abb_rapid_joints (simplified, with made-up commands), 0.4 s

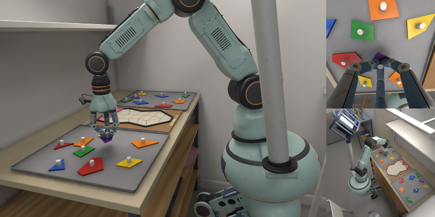R joints -23 19 98 -5 51 150, 444 188 69, 1 1 -100, -57 -82 -1, 8, tips 0 -12 146, 10 6 146, -11 6 146. Torso joints 154. Base. Camera 22 818 404, 29 -90 -33, -95 -30 -4
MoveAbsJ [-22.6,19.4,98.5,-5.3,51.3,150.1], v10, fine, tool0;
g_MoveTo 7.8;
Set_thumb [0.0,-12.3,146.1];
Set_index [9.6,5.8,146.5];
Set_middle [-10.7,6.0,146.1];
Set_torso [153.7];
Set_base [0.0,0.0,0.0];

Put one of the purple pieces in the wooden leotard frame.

MoveAbsJ [-14.5,11.8,108.9,-3.8,48.1,135.8], v300, fine, tool0;
g_MoveTo 0.0;
Set_thumb [0.0,2.2,137.9];
Set_index [-10.6,-5.8,132.3];
Set_middle [8.6,-5.5,133.0];
Set_base [-0.1,0.1,0.0];
